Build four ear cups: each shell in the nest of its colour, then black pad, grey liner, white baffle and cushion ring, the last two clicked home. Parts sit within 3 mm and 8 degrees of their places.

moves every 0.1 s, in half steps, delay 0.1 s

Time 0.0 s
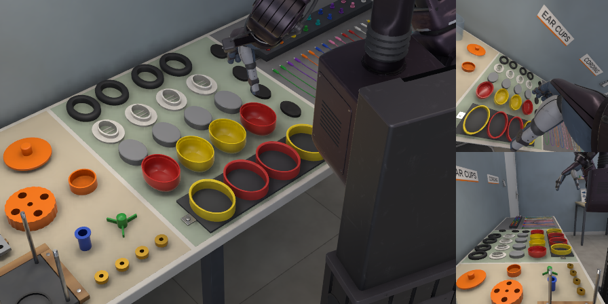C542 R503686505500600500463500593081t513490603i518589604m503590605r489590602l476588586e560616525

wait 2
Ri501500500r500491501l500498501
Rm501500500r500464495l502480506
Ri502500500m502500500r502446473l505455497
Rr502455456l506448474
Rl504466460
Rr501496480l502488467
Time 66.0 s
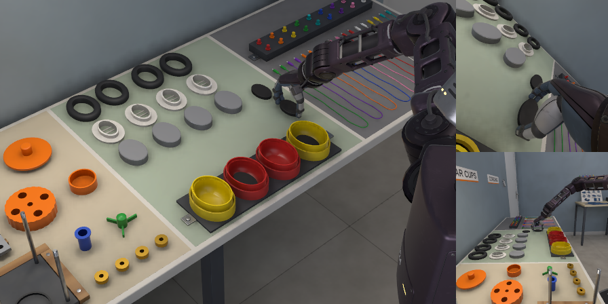C542 R531762578500600500440500580055t513506604i520572605m505574605r492534552l482533547e591680528

R489442447500498500500e543492489
R481446422500496500500e542492488
R477456404500496500500e533496490
R476470397500496500500
R473478394500494500500
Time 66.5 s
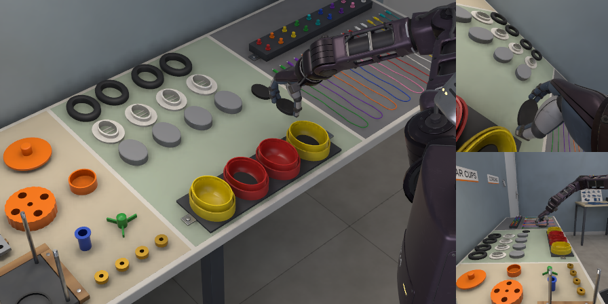C542 R527750562500600500439500579054t513506604i520571605m505573605r492534551l482534546e600678525

R474488391
R474496391499496498500
R475504403499496498500
R481508422500496500500
R490508451
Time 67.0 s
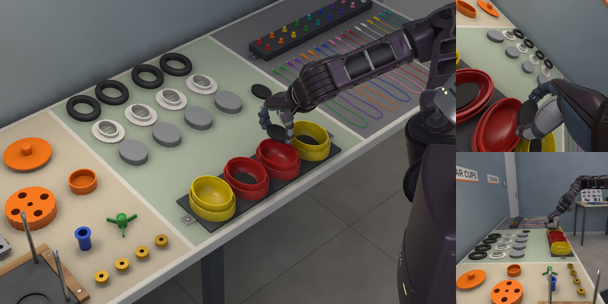C542 R521748537500600501436500577054t513506604i520571605m505573605r492534551l482534546e600678525

R493504477498498501500
hold
hold
hold
R505508490
R507518484499502498500
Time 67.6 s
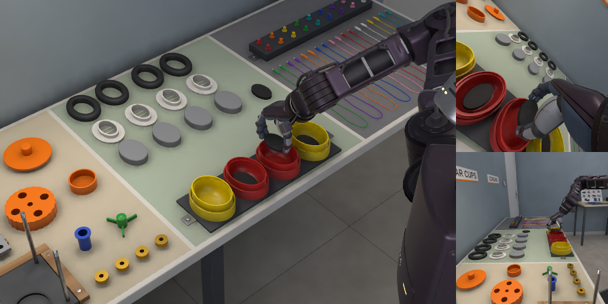C542 R520749532500600500435500576054t513506604i520571605m505573605r492534551l482534546e598679526

R506522485t499506500
R502518493t499504500m500497500
R500512497t500501500i500499500m500499500
R499504498t501499500i500501500m500501500
Rt501497500i500504500m500503500
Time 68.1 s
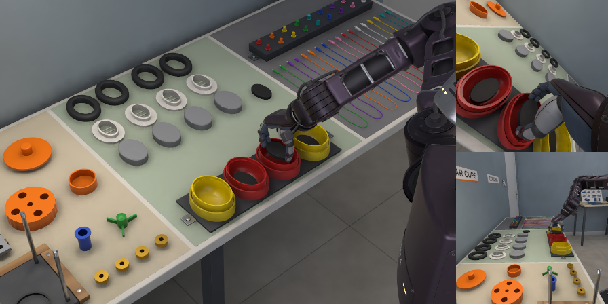C542 R521753530500600499436501576054t513506604i520571605m505574605r492534551l482534546e596679527

Rt500496500m500504500
Rt500497500i500503500
Ri500503500m500501500r500500502l500500501
Ri500502500m500499500
R500498497m500499500
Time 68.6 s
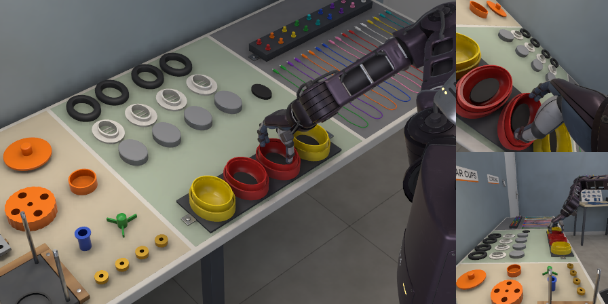C542 R521753530500600499435501576062t513502604i520575605m505578605r492534551l482534546e596679527

R499486498r500500501l500500501
R499474498t499499500i500501500
R500478497t499500500r500500501l501499502
R500490497r500500502
Rl501499502
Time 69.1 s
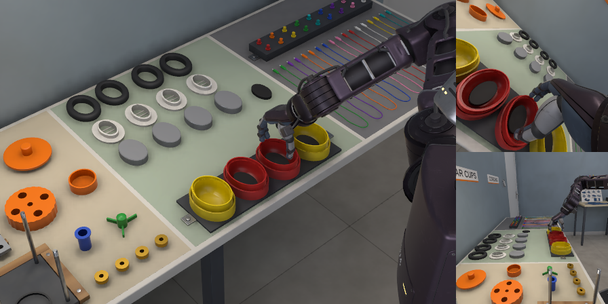C542 R521750530500600500435501576063t513501604i520577605m505577605r492534553l482534548e598679526

Rl500500501
Rl500500501
R499496514t500497500i500503500m500503500
R498490541e510504497
R497490574502502499500t500498500
R495492596
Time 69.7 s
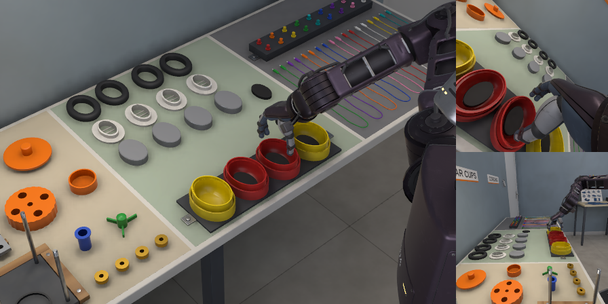C542 R521749534501600499436501576067t512499604i520579605m505579605r492534555l482533550e599679526

R495496609501502502500
R495498612501502502500
R495502615
R495504615
R495508615503502500500
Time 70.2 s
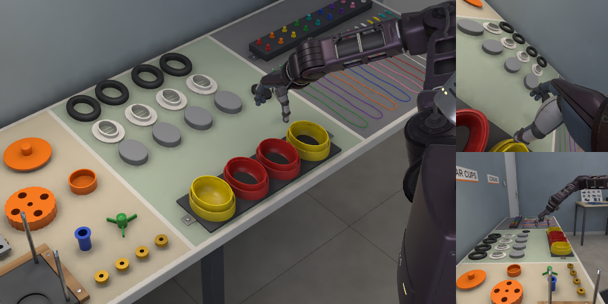C542 R520748563500600499437501577068t512499604i520580605m505580605r492534555l482533550e594679527

R495512612
R496514598502502499500
R498514578
R497510549
R500504521
